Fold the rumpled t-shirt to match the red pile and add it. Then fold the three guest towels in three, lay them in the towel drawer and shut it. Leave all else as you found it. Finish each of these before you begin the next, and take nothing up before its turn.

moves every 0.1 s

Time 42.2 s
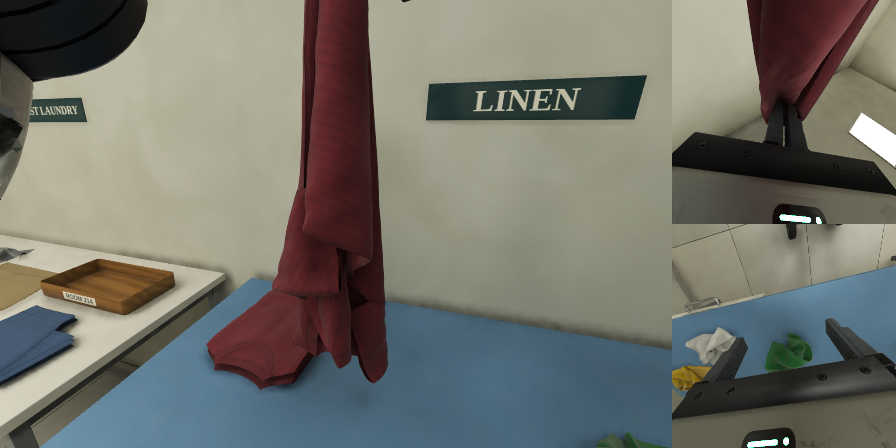C519 R599580278500600500404500529110e630536214 L498438359449469580416500446005e467483286 E518518

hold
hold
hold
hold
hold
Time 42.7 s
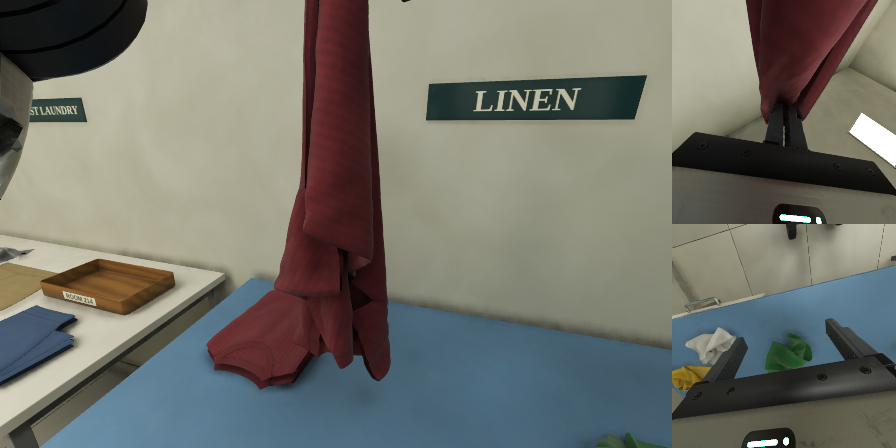C519 R599580278500600500404500529110e630536214 L498438359449469580416500446005e467483286 E518518

R492498509505495500500
R483496518510490501495
R480495522511488501500
R481495522511488501500
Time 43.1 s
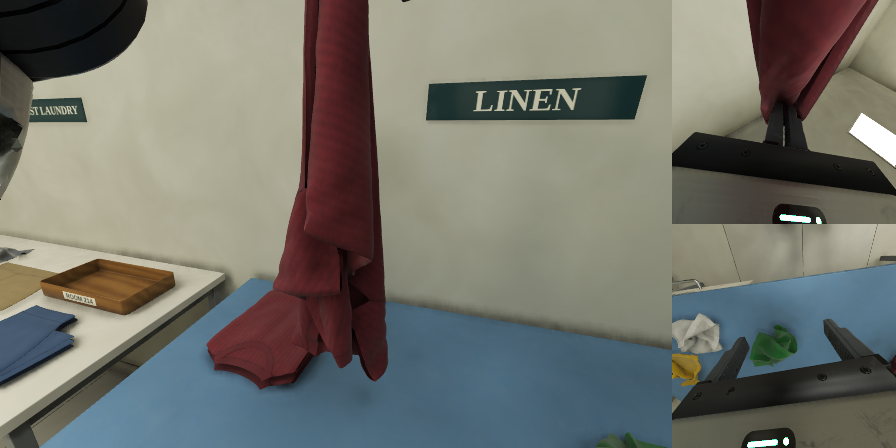C519 R593579285498599511401496516105e630535216 L498438359449469580416500446005e467483286 E518518

R481495521512488501500
R481494521512488501495
R480494521512488501500
R480494522512488501500
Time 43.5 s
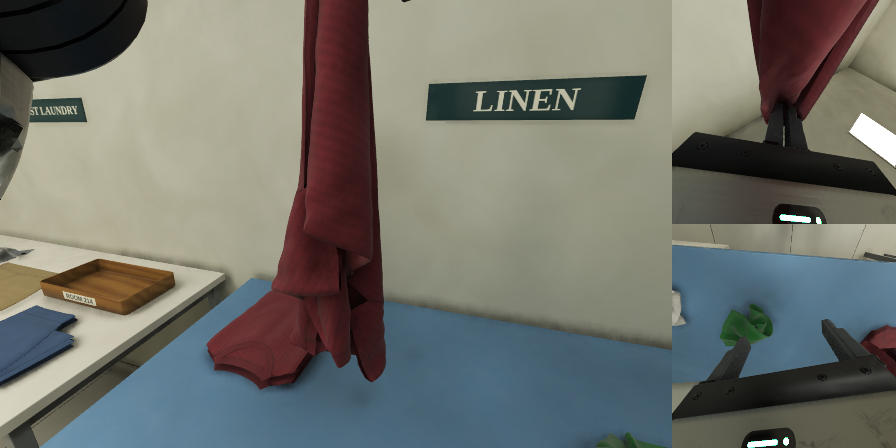C519 R585576294493596528400494497100e630535220 L498438359449469580416500446005e467483286 E518518

R481494521512488501500
R480495521512488501495
R480494521512488501500
R480494520511488501500
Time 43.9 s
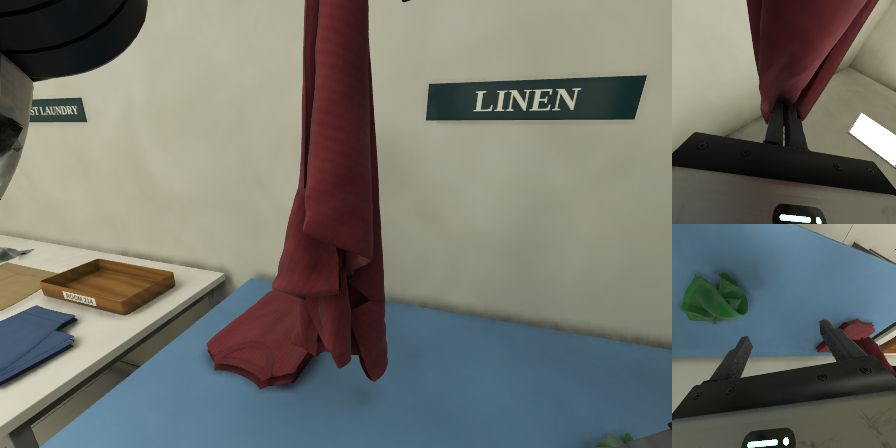C519 R575574303485589543403494477095e629535224 L498438359449469580416500446005e467483286 E518518

R480494520511488501500
R480493521512488502495
R480493521512488501500e498500510
R479493519512489501496e497498511
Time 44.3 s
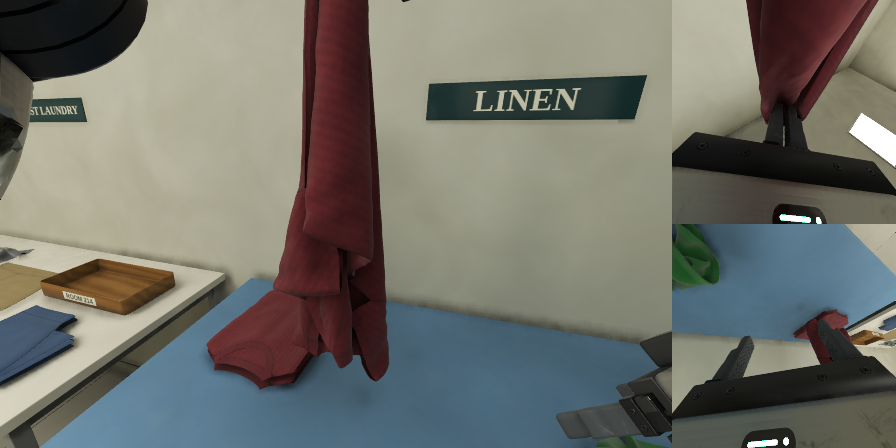C519 R567571311475581553408497461090e628536229 L498437359449469580416500446005e467483286 E518518

R471488512511493503500
R462483505510496505496
R458480502510497506500
R458480502510498506496
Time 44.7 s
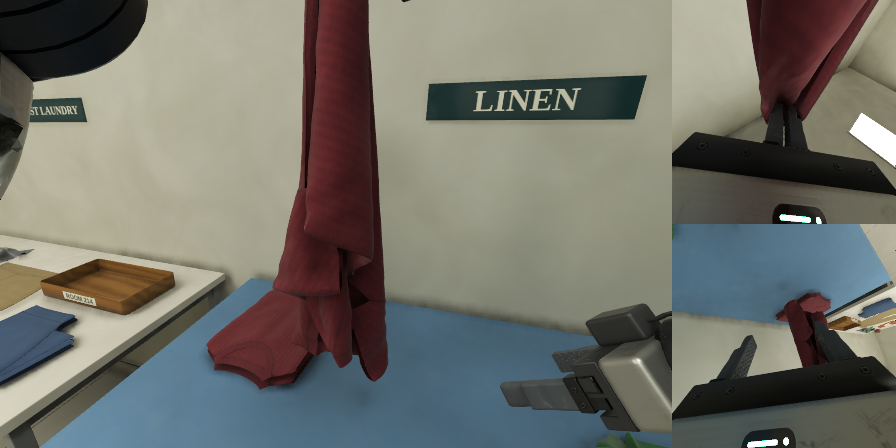C519 R551564316464569563413500451082e626534236 L498437359449469580416500446005e467483286 E518518

R458480502510498506500
R459480502510498506496
R459479502510498506500e487493526
R458479502510498505496
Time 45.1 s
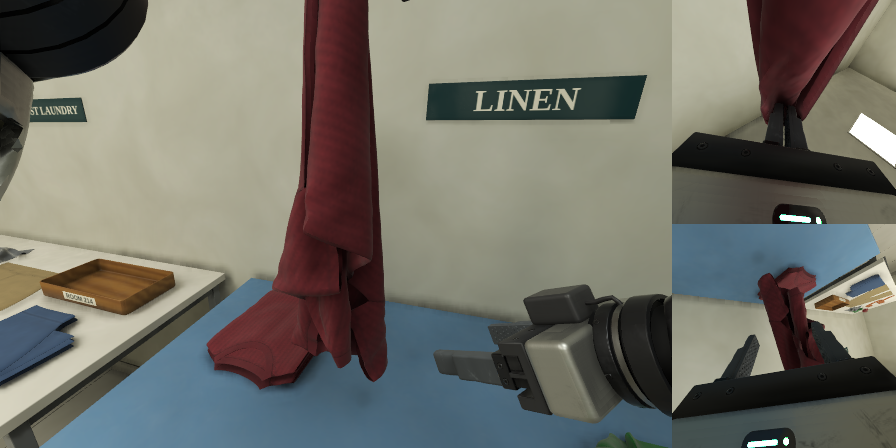C519 R532555316457555571414499448074e621532247 L498437359449469580416500446005e467483286 E518518

R458480501510497505500
R460481502510499506500
R465484503509505504500
R469486504508511502496
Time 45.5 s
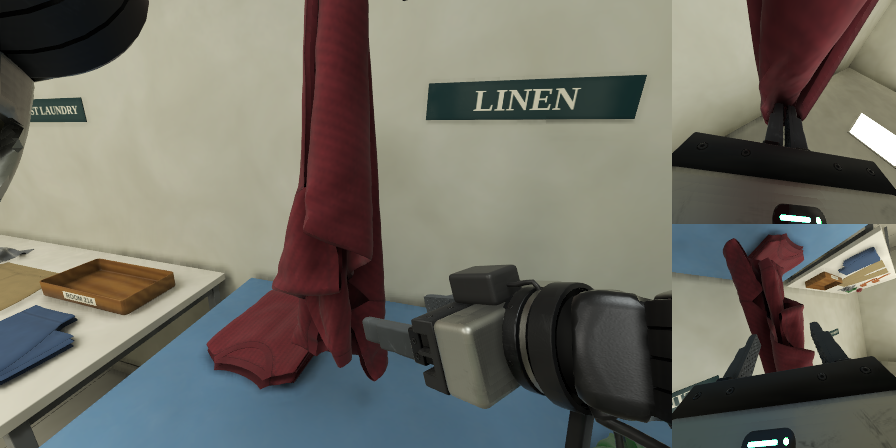C519 R516547317453542577415500448070e611531262 L498437359449469580416500446005e467483286 E518518

R471487504508514502500
R472487504508514503500
R472488504507514503500
R472488503507515502496
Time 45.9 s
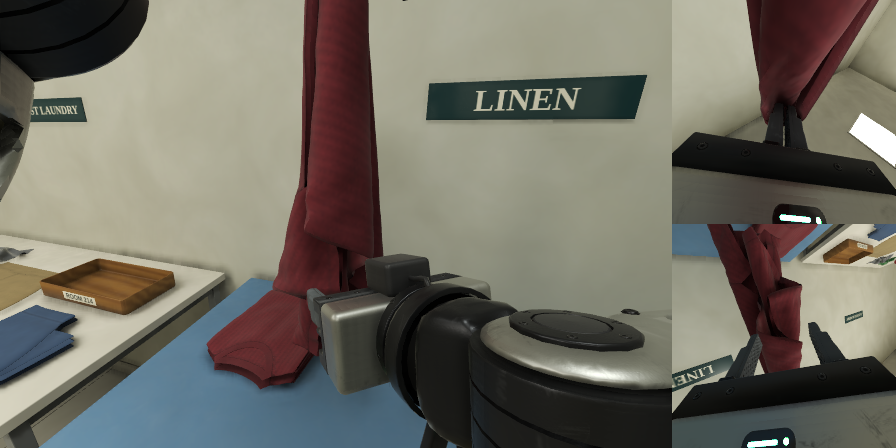C519 R501541319471529591405502469066e589526277 L498437359449469580416500446005e467483286 E518518

R472488503508515501500e442480519
R472488503508514502500e443472509
R472487502507514502500e442467500
R474488501507513502500e446470495
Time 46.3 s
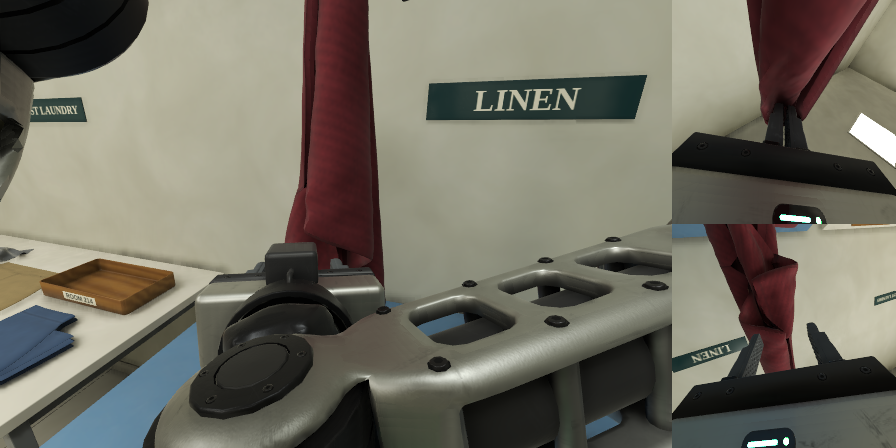C519 R489535320492518598400501491062e563514282 L498437359449469580416500446005e467483286 E518518

R485493501504508501500e467483495
R496498500501502500497
R501500500500500500497
hold
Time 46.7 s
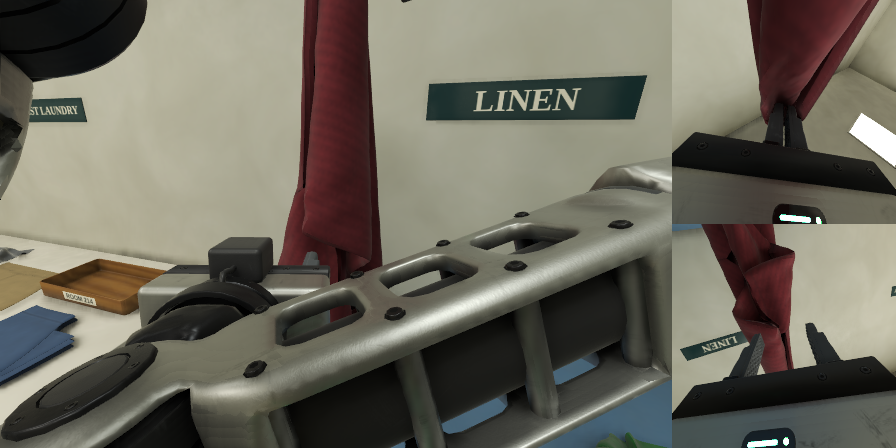C519 R485534320499514599400500499059e554510280 L498438359449469580416500446005e467483286 E518518

hold
hold
hold
hold
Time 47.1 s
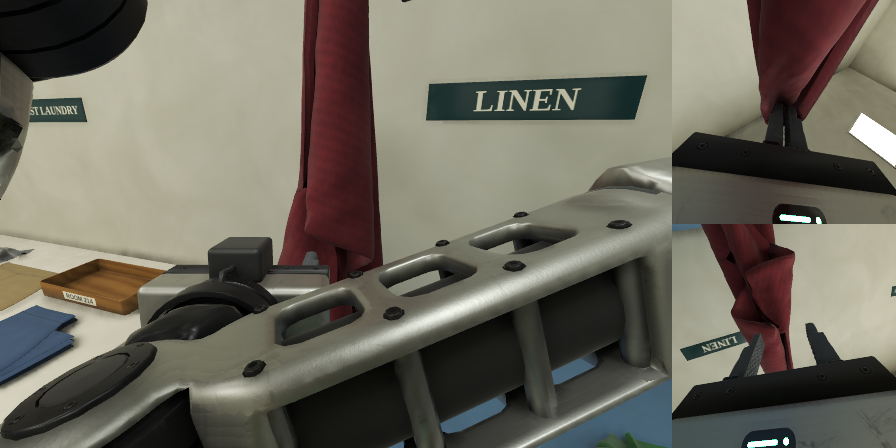C519 R485534320499514599400500499059e554510280 L498438359449469580416500446005e467483286 E518518

hold
hold
hold
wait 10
R504501499e504496498 L500500500502501496500
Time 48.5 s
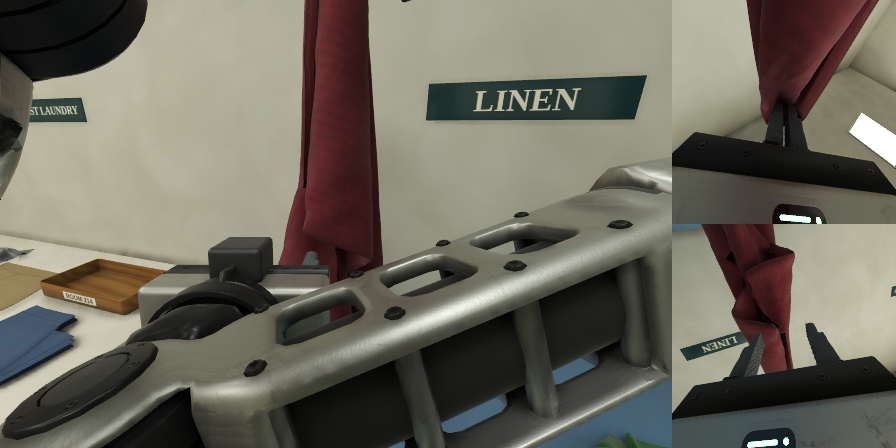C519 R485534320498514599400500498059e555510280 L498438359449469580416500446005e467483286 E518518

R508502499500499500500e509493496 L500500500505502492500
R510501499e512492496 L500500500505503491500
R509501499499499500500e509491495 L500499500505503492500
R509502499499498500500e510491495 L499499500505502491500e502498494
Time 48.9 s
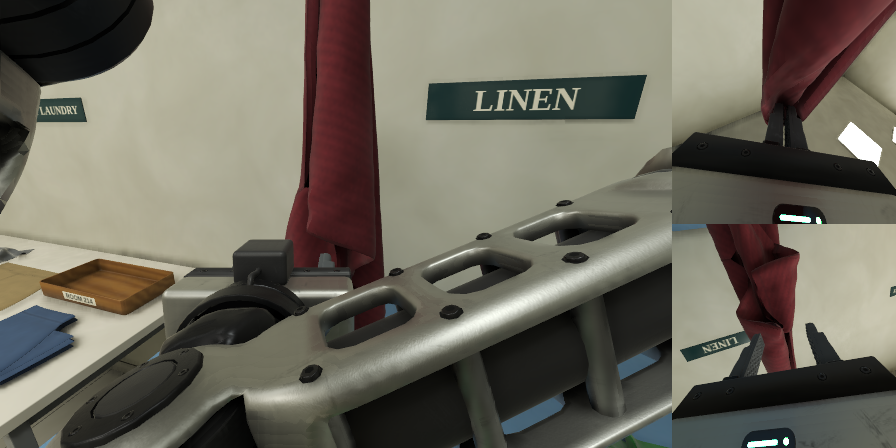C519 R489534319497514599400500497059e558507278 L498437359448470580414514450005e467483286 E518518

R509502499e510492495 L499500500505503491500
R510501499500499500500e509492494 L501499499506503491500
R509502499e509493494 L500500499505503491500
R509502500500499500500e510496496 L500500500505503491500
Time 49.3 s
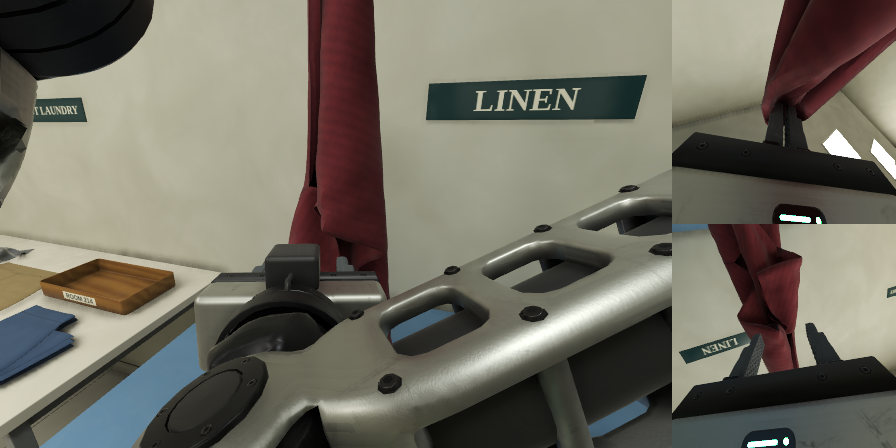C519 R493535319495515599400500495059e563503276 L498437359448471580415530456005e468483285 E518518

R509502499499499500500 L500499500505503491500
R509502499499499500500 L500500500505503491500
R509502499 L500500500506503491500
R509502500500499500500 L500500500506503491500
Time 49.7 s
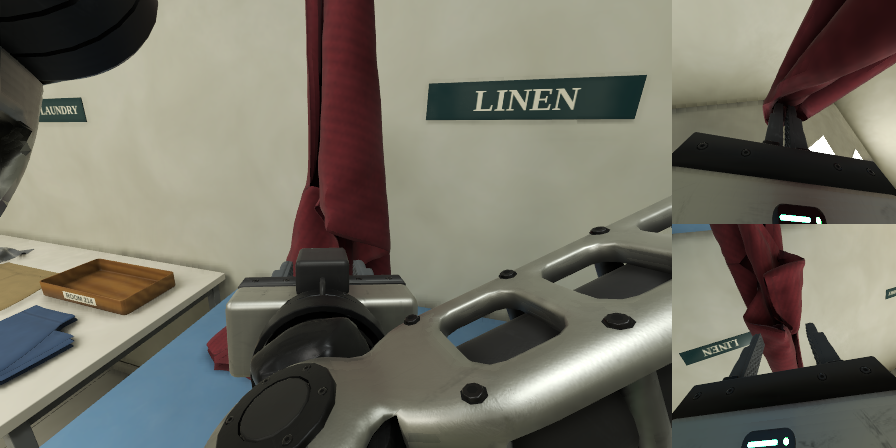C519 R497536319494515599400500493059e568503275 L498437359448471580419545463005e468483286 E518518

R509502499500498500500 L500500500505503491500
R509501499 L500499500505503491500e502497496
R510501499499499500500 L500499499505503491500
R509502499 L500499499505503491500
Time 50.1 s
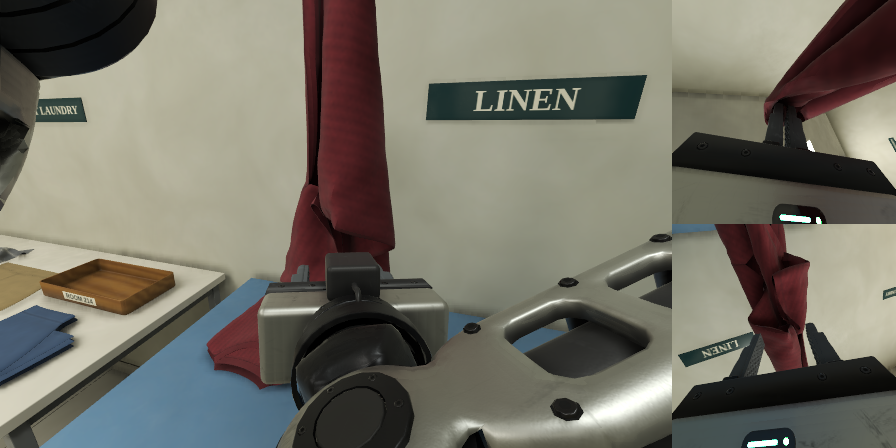C519 R501537319491516598400500491059e573503274 L498437359447472580424558471005e469483285 E518518

R509502499500499500500 L500500500505503491500
R509502500500498500500 L500500501505503491500
R510501499 L500500500505503491500
R510501499 L500500500505503491500
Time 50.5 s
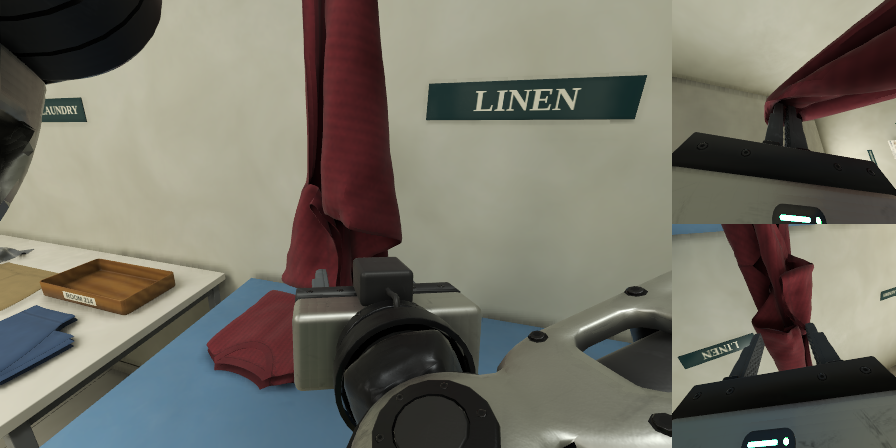C519 R505538318489516598401500489059e579504272 L498437359447473581431569478005e469483285 E518518

R509502499500499500500 L500500500505503491500
R509502499499498500500 L500500500506503491500
R509502499 L500499500506503491500
R509502499 L500499500505503491500
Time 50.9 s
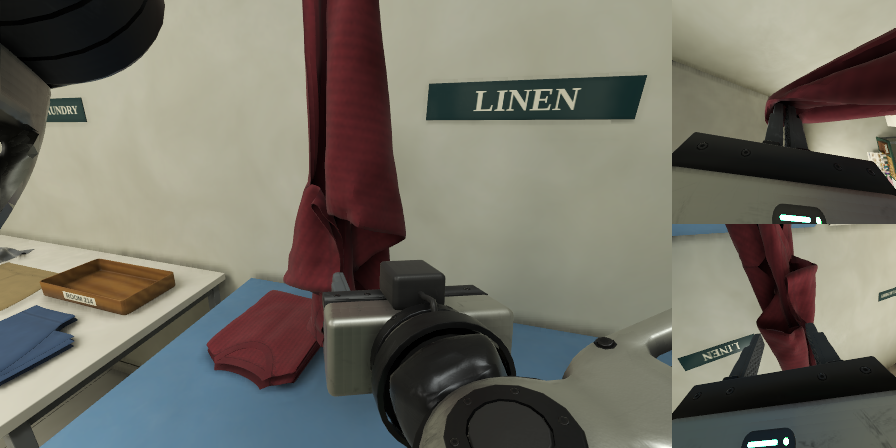C519 R509538318487517598401500487059e584505271 L498438359447473581442580489005e469484286 E518518

R508501499500499500500 L500500500504503492500
R505501500 L500500499503502495500
hold
R500500500
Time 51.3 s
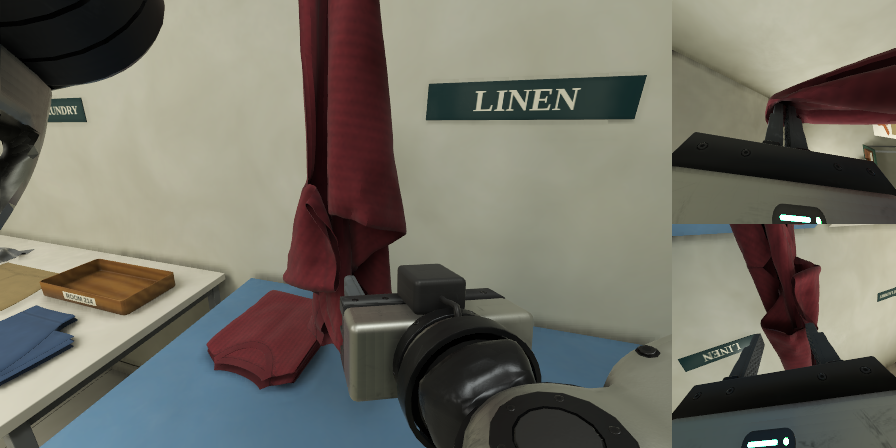C519 R512539318486517598401500486059e587505269 L498438359448474581448585494005e469484286 E518518

hold
hold
hold
hold
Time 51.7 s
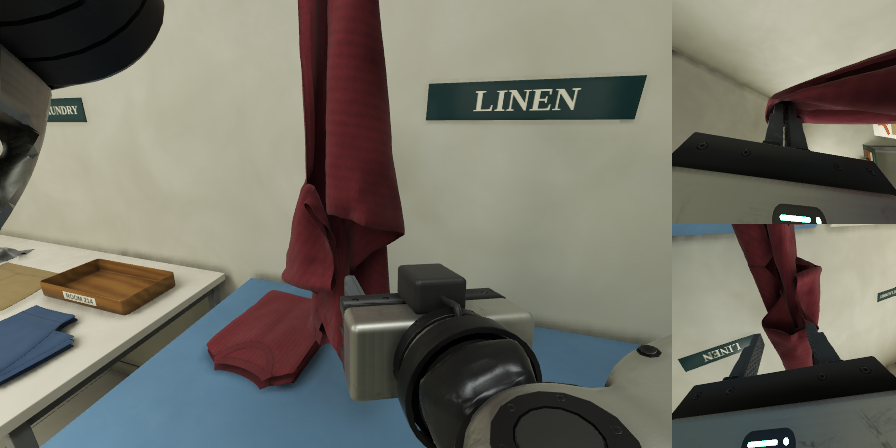C519 R512539318486517598401500486059e587505269 L498438359448474581448585494005e469484286 E518518

hold
hold
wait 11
L500500500503501495500
L500500500506503490500e503498496
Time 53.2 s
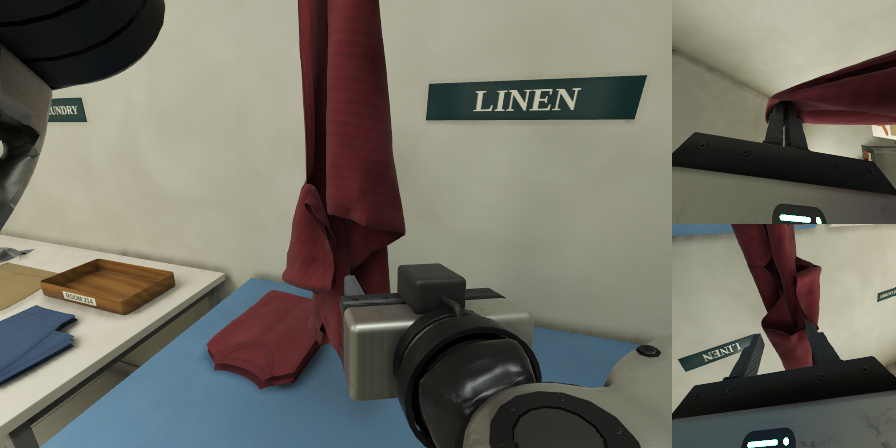C519 R512539318486517598401500486059e587505269 L498438359447474581450587495005e469484286 E518518

L501499500507503489500
L500499499507503489500
L500500501507504489500
L499500501507504489500
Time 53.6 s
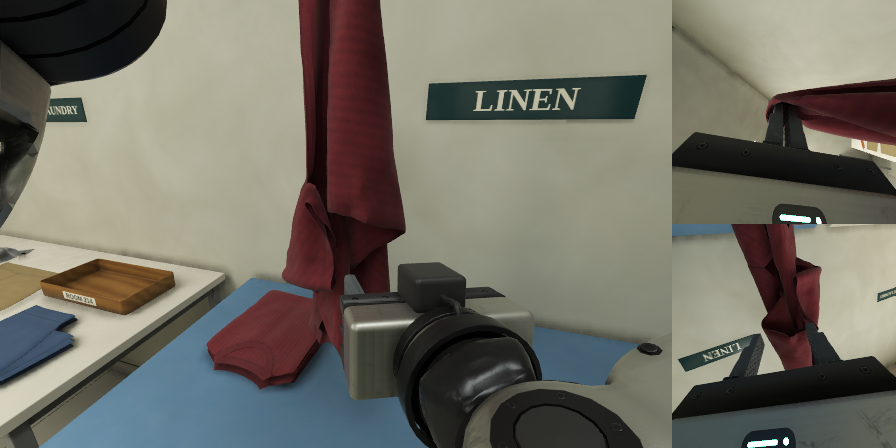C519 R512539318486517598401500486059e587505269 L499437359448474581466594508005e469483285 E518518

L499500500507503489500
L500500499507503489500
L500500500507503489500e500498498
L500499500507503489500
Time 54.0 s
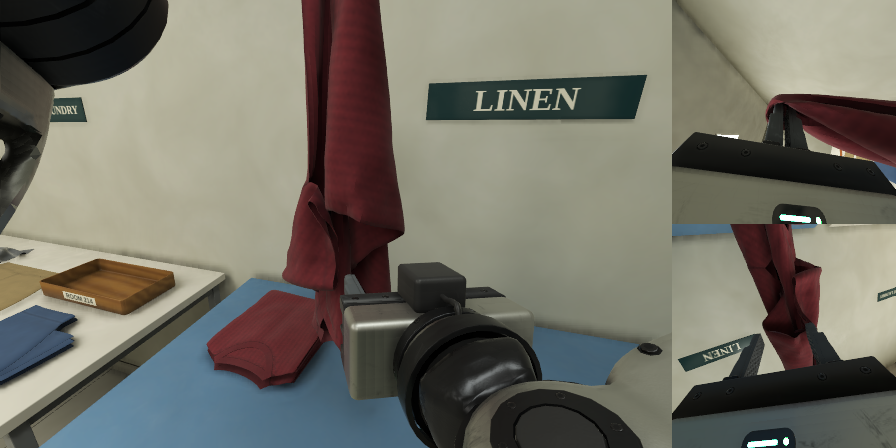C519 R512539318487517598401500486059e587505269 L498438359447474581482597519005e469483286 E518518

L500499499507504490500
L500500500507504490500
L499499500507503489500
L500500500506503489500
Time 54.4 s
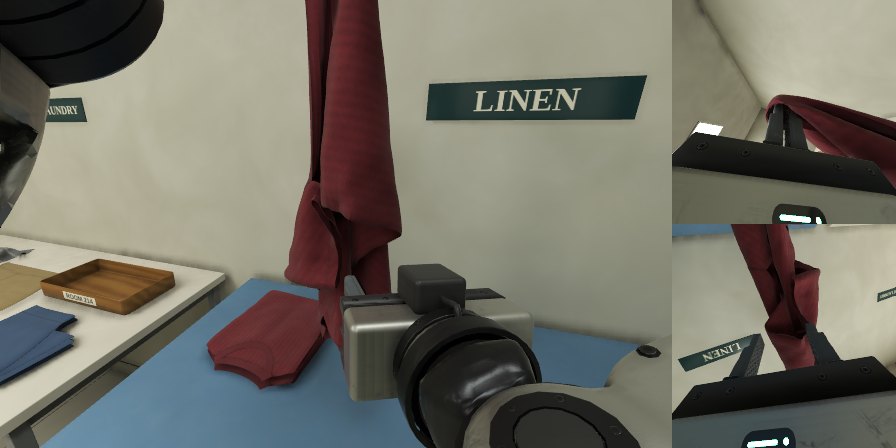C519 R512539318486517598401500486059e587505269 L498438359447474581499595530005e469484286 E518518

L501500500507504489500
L500500500507504489500
L500500500507503489500
L500499500507503489500e502498496
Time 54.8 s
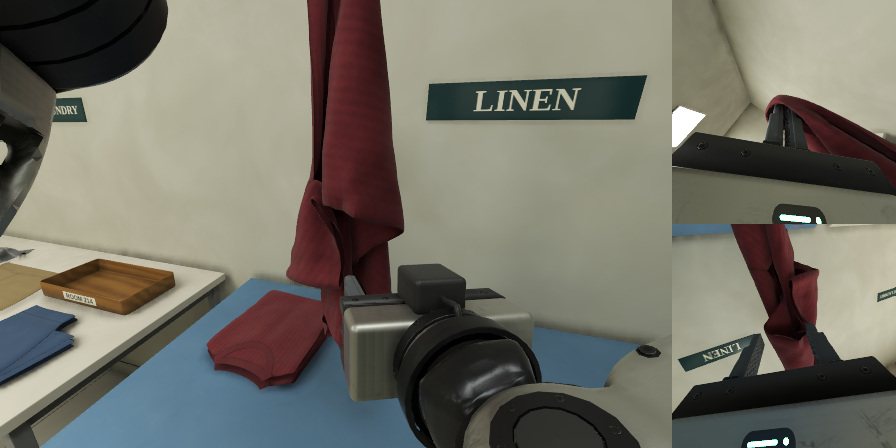C519 R512539318486517598401500486059e587505269 L498438359447474581517590540005e469484287 E518518

L501499500507503489500
L500499499507504489500
L499500500506504490500
L499500500507503489500
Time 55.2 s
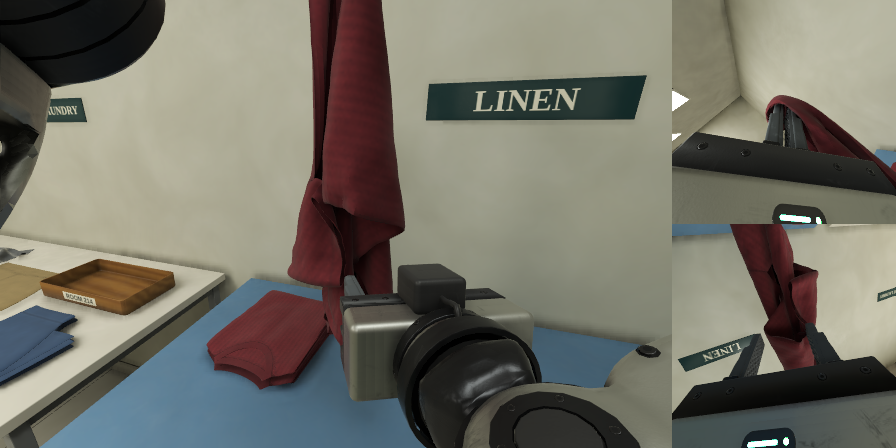C519 R512539318486517598401500486059e587505269 L498438359448474581533581547005e469483286 E518518

L500500500507503489500
L501500500507503489500
L500499500507503489500
L500500500507504489500e500499498
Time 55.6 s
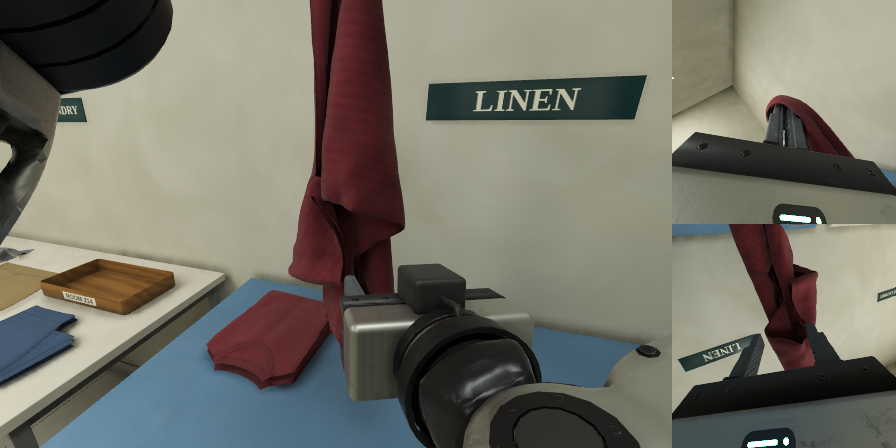C519 R512539318486517598401500486059e587505269 L498438359447474581549569554005e470484287 E518518

L500500500507504490500
L500499499507503490500e500497496
L500499500506503489500
L500499499506503489500
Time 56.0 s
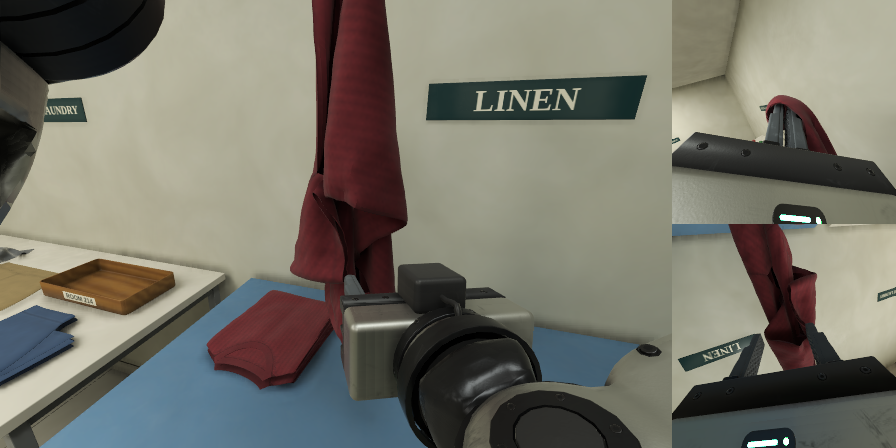C519 R512539318487517598401500486059e587505269 L499437359447474581561554558005e470483285 E518518

L499501500504502493500
hold
hold
hold
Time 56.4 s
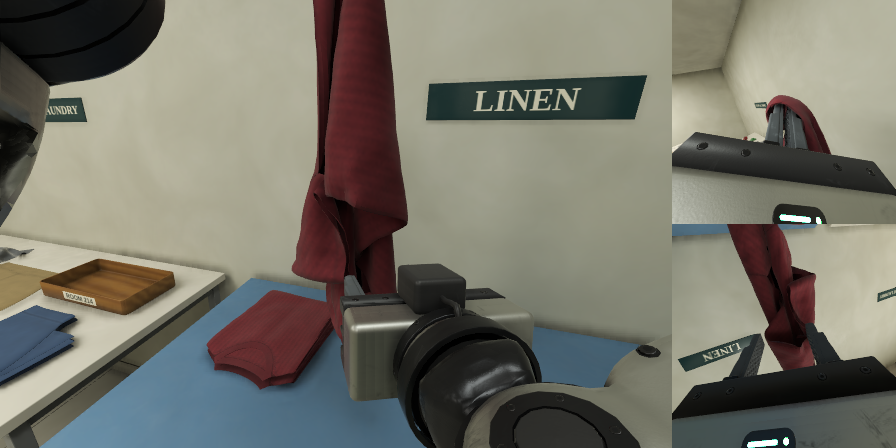C519 R512539318486517598401500486059e587505269 L498438359447474581566548558005e469483285 E518518

hold
hold
hold
hold
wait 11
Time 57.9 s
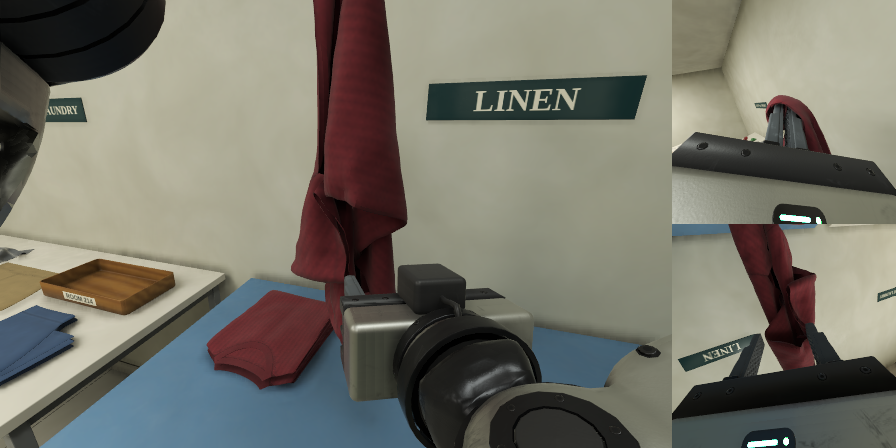C519 R512539318486517598401500486059e587505269 L498438359447474581565548558005e469483285 E518518

R499498501
R496488509500504500500
R492478517501508500497
R489474521502510500500
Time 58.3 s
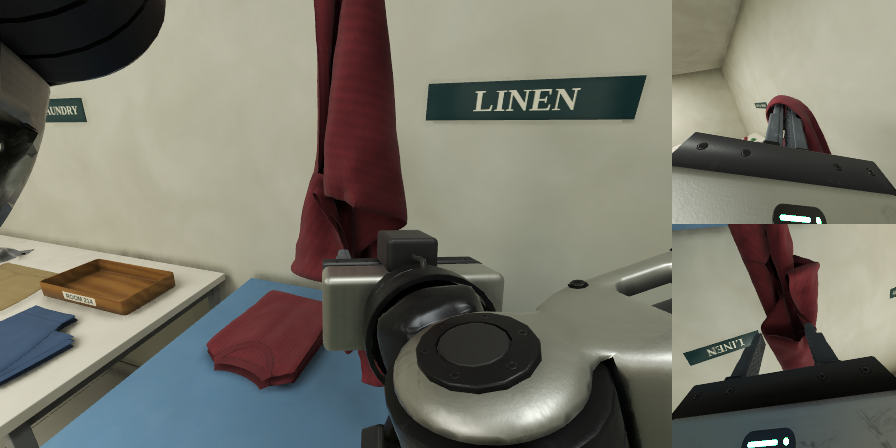C519 R509532323494516599400500494056e583503270 L498438359447474581565548558005e469483285 E518518

R489473521502510500500
R490473520502510500500
R492476519501509500500
R496486518501505500500
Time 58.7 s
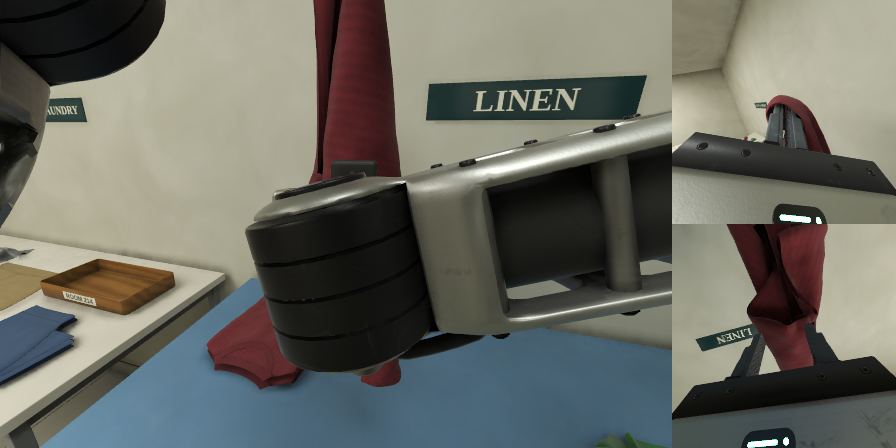C519 R505522332509514599400500509056e571499271 L498438359447474581565548558005e469483286 E518518

R500496517501501500497
R502502517500500500497
R502503517 L501499500
R501502516
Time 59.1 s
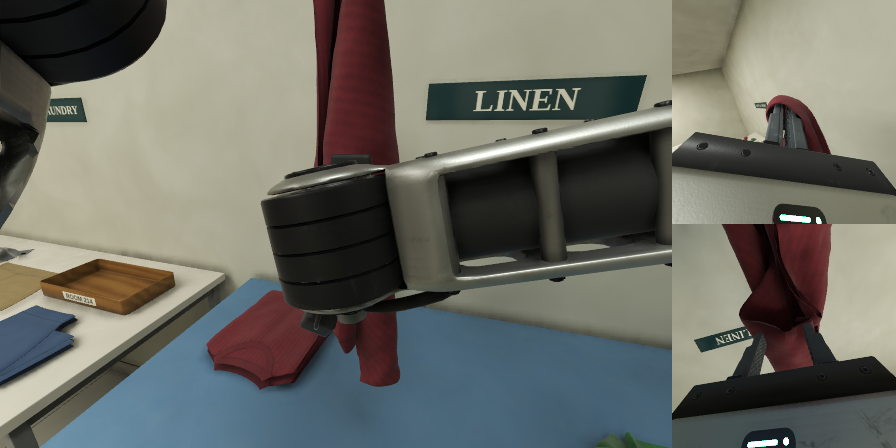C519 R506522340509514599400500509053e570500273 L498438359447474581565548558005e470483285 E518518

R502501515
R502501509
hold
hold
hold
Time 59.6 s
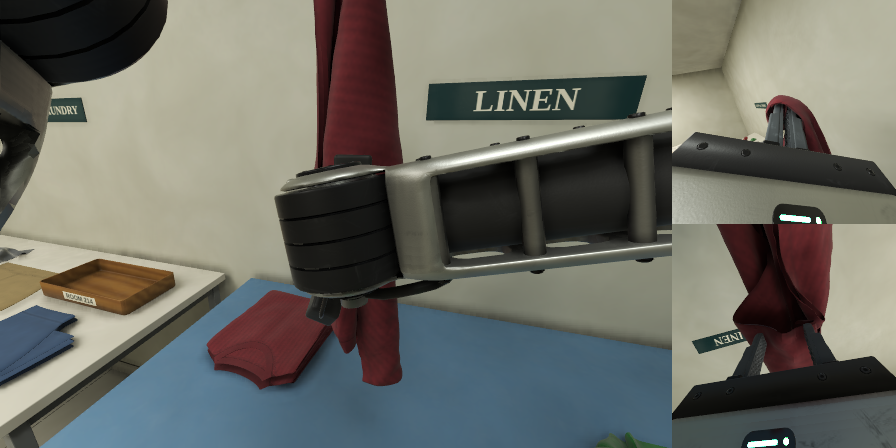C519 R506522343509514599400500509053e570501273 L499438359447474581565548558005e470483285 E518518

hold
hold
R500500500
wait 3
R500500500500500500490
R500500501500500500490
R500500501500500500490
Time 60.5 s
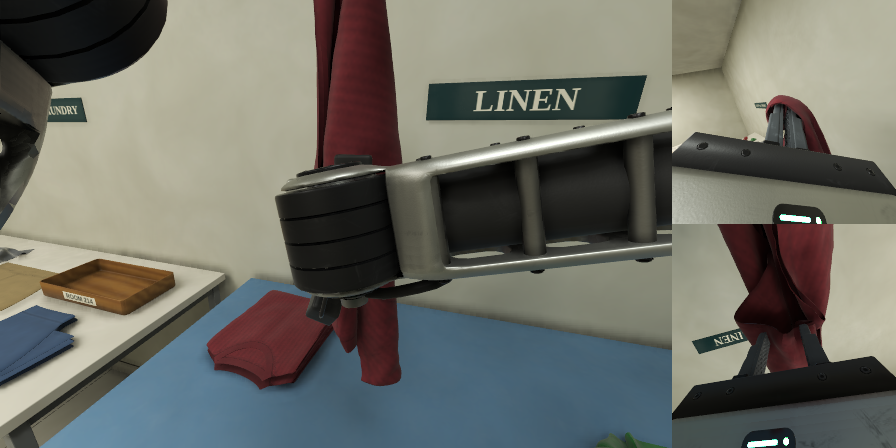C519 R506522343509514599400499509043e570501273 L498438359447474581565548558005e470483285 E518518

R500500501500500500490
R500500501500500500490
R500500501500500500490
R500500501500500500490
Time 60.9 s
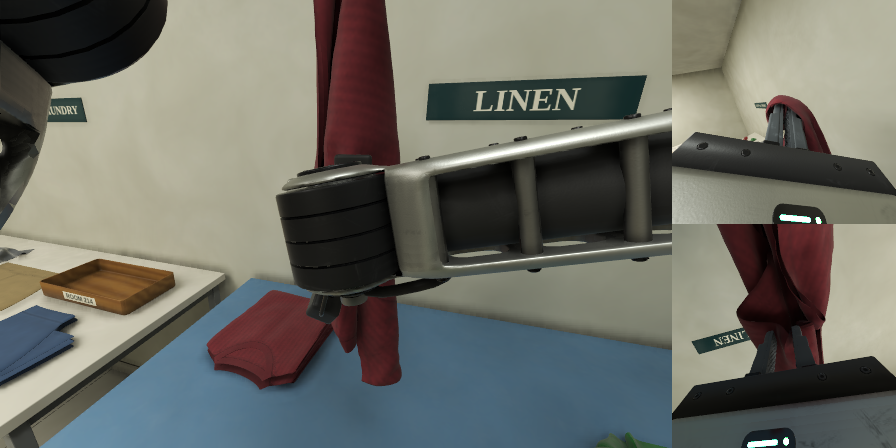C519 R506522344509514599400500509023e570501274 L498438359447474581565548558005e470483285 E518518

R500500501500500500490
R500500501500500500490
R500500500500500500493
R500500500500500500494
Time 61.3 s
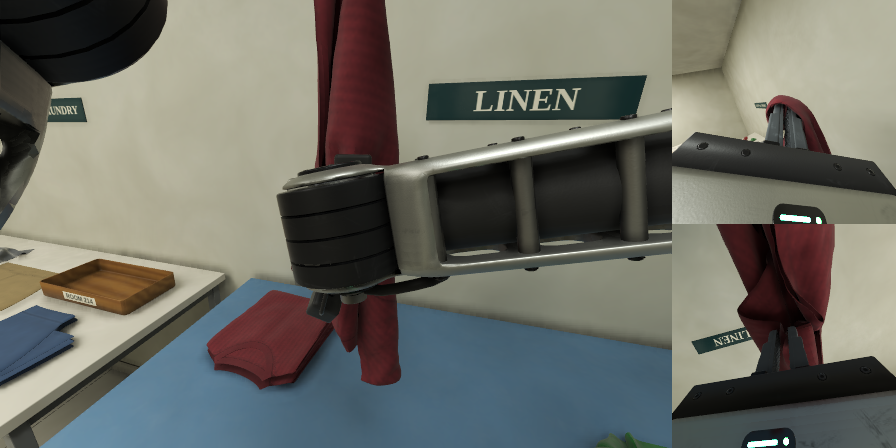C519 R506522344509514599400500509012e570502274 L498438359447474581565548558005e470483285 E518518

R500500500500500500494
hold
hold
hold
R500499500500500500490
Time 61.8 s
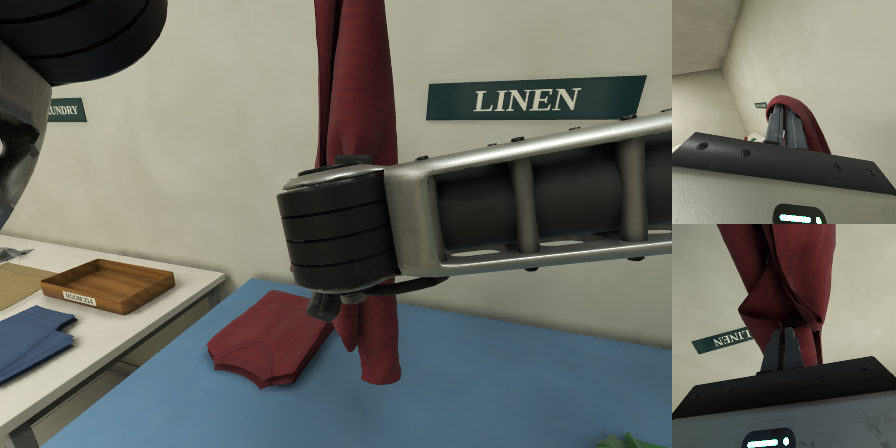C519 R506523344509514599400500509005e570502274 L498438359447474581565548558005e470483285 E518518

hold
hold
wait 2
R506498498 L499501500498501506500
R512495496500499500500 L499502500495502511500
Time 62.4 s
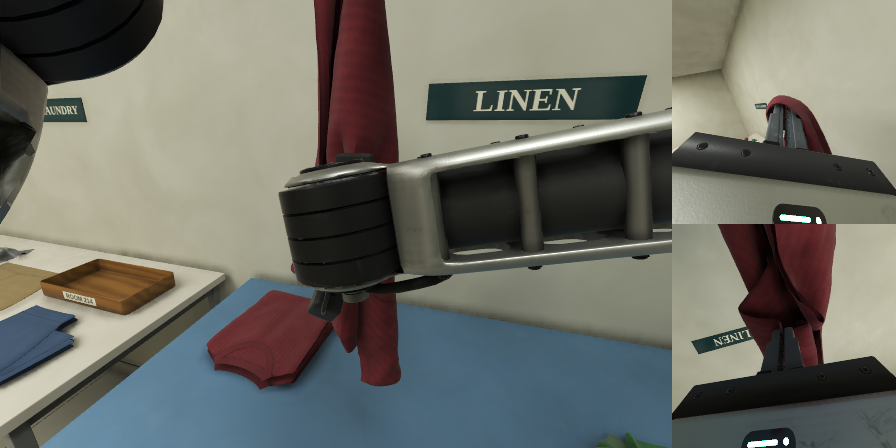C519 R506522344509514599400500509004e571501273 L499438359448474581565549558005e468483285 E518518

R514494495 L499502500494502512500
R514494496 L500502500493502512500
R514494496 L499502501493502513500
R514494496499499500500 L499502501494502513500
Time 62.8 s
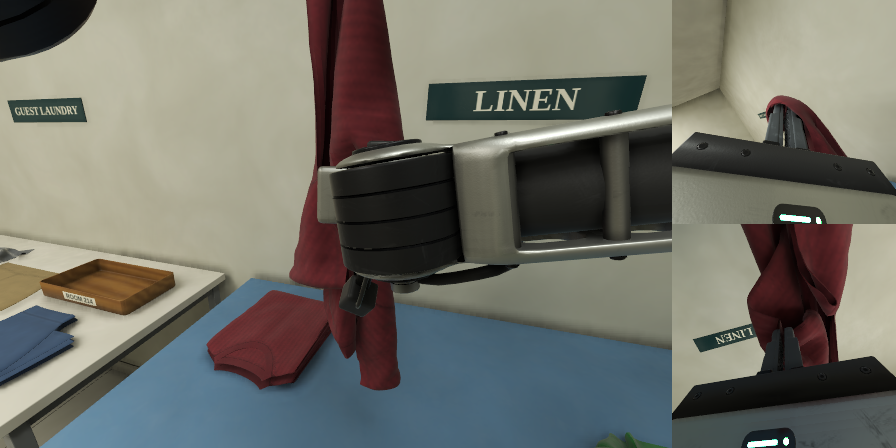C519 R513519342508514599400500508004e578500270 L498439359456473586554569549005e461481285 E518518

R514494496 L499503500494502512500
R515494496 L499502500494502512500
R514494496 L499502500493502513500
R514494497 L499503500493502513500
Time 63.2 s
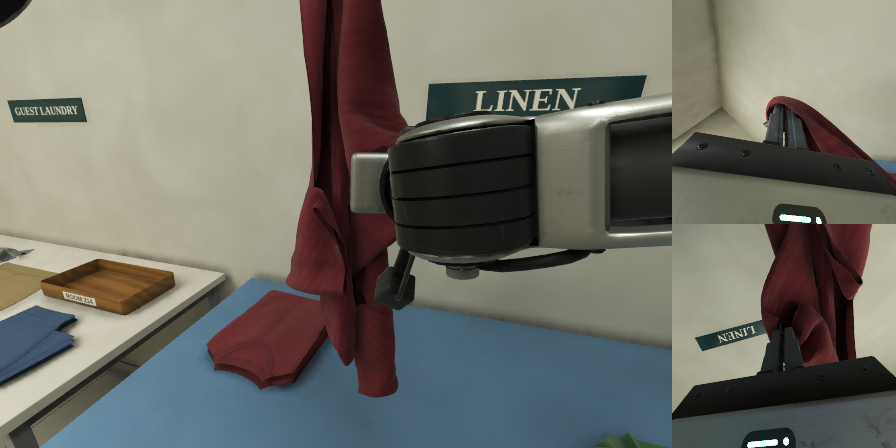C519 R520517341507515599400500507004e585500267 L498440359464475590541582540005e455479284 E518518

R514494496499499500500 L499503500494503513500
R514494496 L499503501494502513500
R514494496 L499502500494502512500
R514494496 L499503500493502512500
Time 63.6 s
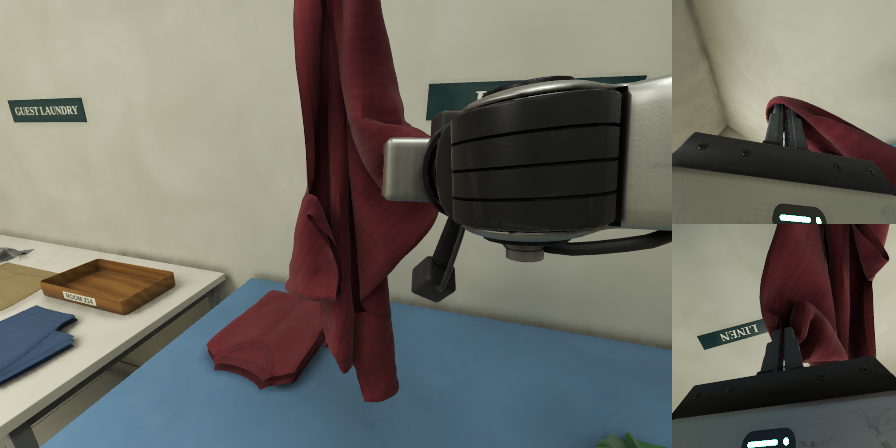C519 R526514339506516599400500506004e591499263 L497441360472477593525592530005e450479283 E518518

R514493496500499500500 L499503500493502513500
R514494496 L499503500494502513500
R514494496 L500503500494502513500
R513494496499499500500 L499503500494502512500
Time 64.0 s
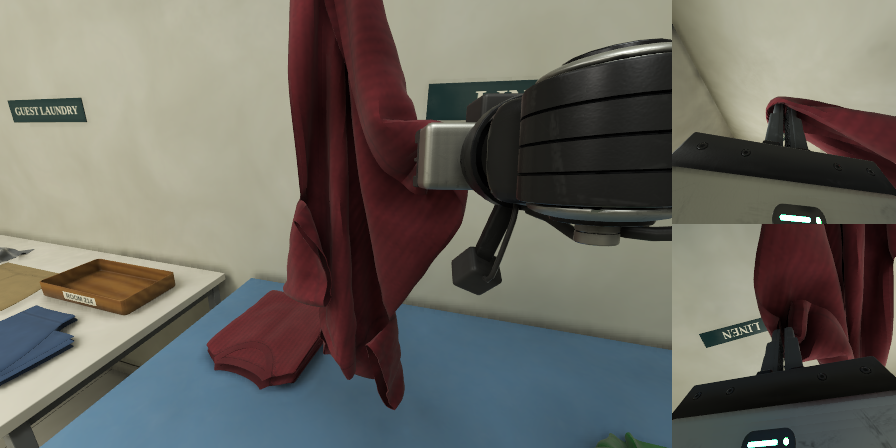C519 R532511337505516599400500505004e597500258 L497443360479483596506598519005e446478282 E518518

R514494496 L498503500494502512500
R514494496 L499503500494502513500
R514494496 L499504500493502513500
R514494497 L499504500494502513500
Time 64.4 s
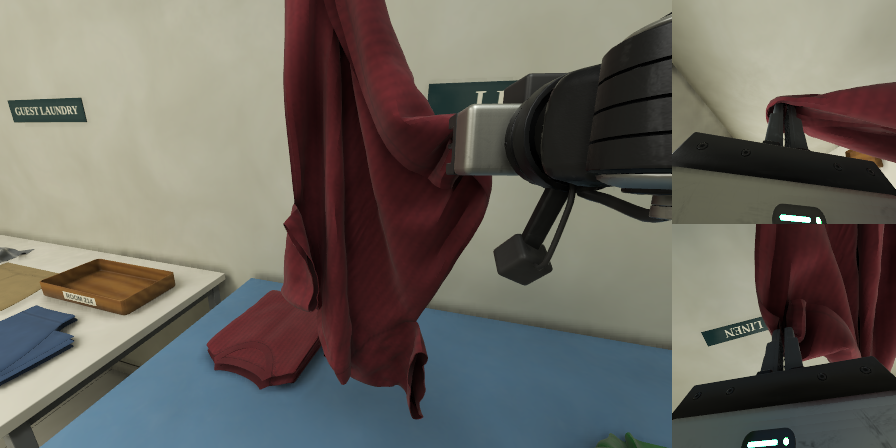C519 R539509336504517598400500504004e603501253 L496445360484489598488599509005e443478281 E518518

R514492498499499501500 L499503501497504513500
R513490498498499501500 L499503502499506512500
R513489499498499500500 L499504502499507512500
R513489500 L499504501500507513500e483507506
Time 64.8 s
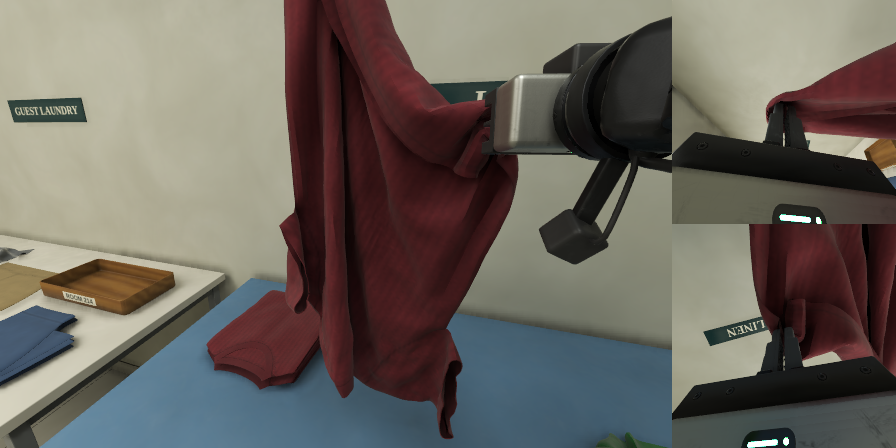C519 R545505335503519598400500503004e607502249 L496446360494491599469595507005e437479281 E518518

R513490499499499500500 L499504501500507513500
R513490499498499500500 L499505502500507513500
R513489499498499500500 L500504501500507513500
R512489499498499500500 L500504501500507513500
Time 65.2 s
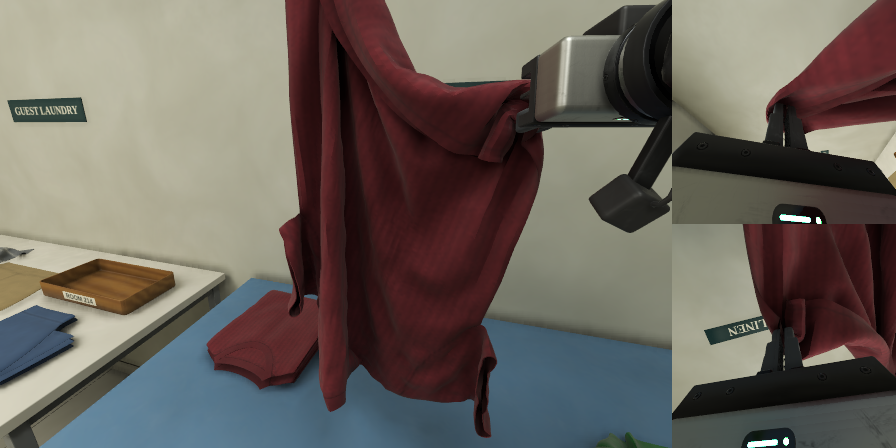C519 R550500335501522598400500501004e610502245 L496448361507491599452587511005e430481283 E518518

R513490499 L499504502500507512500
R513490500499499500500 L499504502500507512500
R513490500498499500500 L499504501500507513500
R513490499498499501500 L500505501500507513500
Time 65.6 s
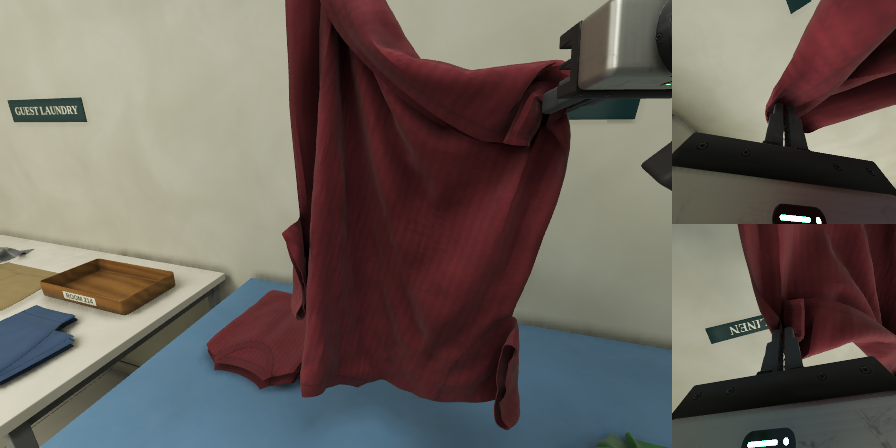C519 R556495335500524597400500500004e612503241 L495450362519494598437576517005e424484283 E518518

R513489499499499501500 L499505501499507513500
R513489499499499500500 L499505501499507513500
R513490499498500500500 L499505501500508513500
R513490499498500500500 L499506501500508513500
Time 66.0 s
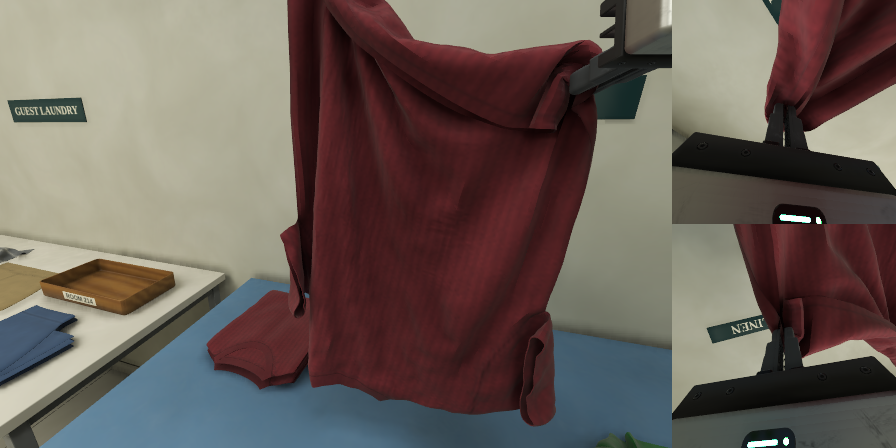C519 R562491335499527596400500499004e614504239 L495453362531501595425562524005e420486284 E518518

R513489499498499500500 L499505501500507512500
R513489499 L499505501500507512500
R513490499499499500500 L499506501500507513500
R513490499498499500500 L499506501500507513500
